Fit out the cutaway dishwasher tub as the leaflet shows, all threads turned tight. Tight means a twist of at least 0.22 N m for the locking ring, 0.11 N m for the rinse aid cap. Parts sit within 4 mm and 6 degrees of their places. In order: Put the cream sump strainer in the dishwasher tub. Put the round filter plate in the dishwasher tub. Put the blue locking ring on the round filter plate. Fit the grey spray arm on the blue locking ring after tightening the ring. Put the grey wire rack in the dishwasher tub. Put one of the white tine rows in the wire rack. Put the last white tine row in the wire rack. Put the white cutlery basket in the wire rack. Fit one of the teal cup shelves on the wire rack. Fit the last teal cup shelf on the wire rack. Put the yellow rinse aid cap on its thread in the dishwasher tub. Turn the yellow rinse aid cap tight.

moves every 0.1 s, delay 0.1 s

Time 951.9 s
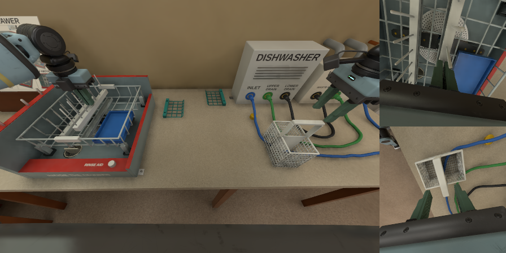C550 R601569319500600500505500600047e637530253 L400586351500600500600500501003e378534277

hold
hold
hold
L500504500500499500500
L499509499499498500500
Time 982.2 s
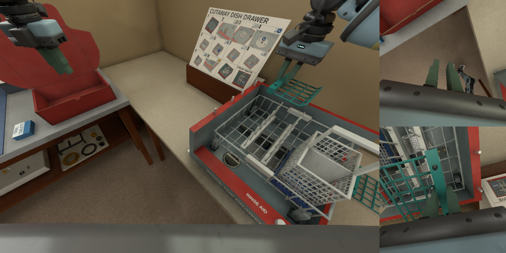C550 R579561348499600498436501577017e612521280 L400553350501600499600499502016e384521279

B507507506
hold
hold
hold
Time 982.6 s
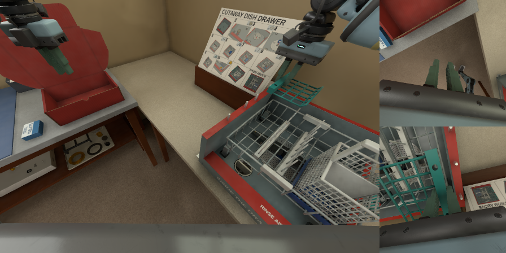C550 R579561348499600498436501577017e612521280 L400553350501600499600499502016e385521278

hold
hold
hold
hold
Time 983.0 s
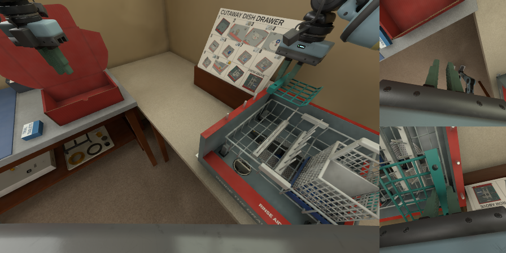C550 R579561348499600498436501577017e612521281 L400553350501600499600499502016e384521279

hold
hold
R498504510
R496508518
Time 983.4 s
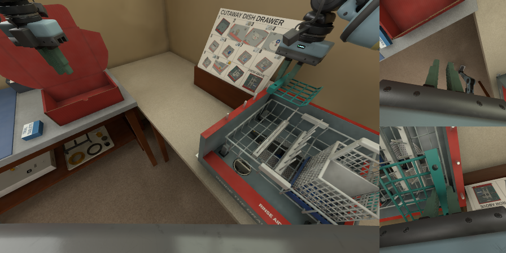C550 R579561349499600499436501577017e612521281 L400553350501600499600500502016e384521279

R495513516
R497516510
R500510504
hold
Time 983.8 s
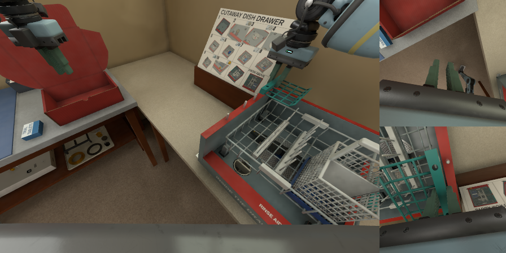C550 R578567355499600498436501577017e607523285 L400553350500600499600500502016e384521279

hold
hold
R495503506499500499500
R492507511
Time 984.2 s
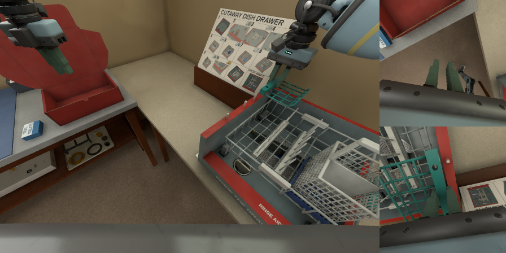C550 R578567355499600499436501577017e607524285 L400553350501600499600500502016e384521279

R491509511499499499500
R493508508
R497508504
R499508501
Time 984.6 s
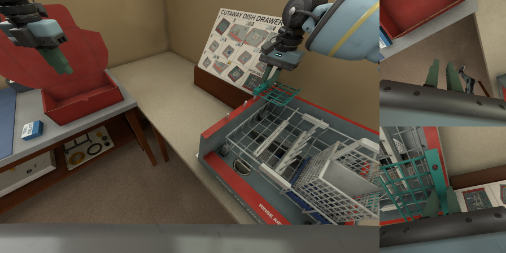C550 R574571359500600497436503577017e601525289 L400553350500600499600500502016e384521279

R500507500
R500507500
R500505500
hold
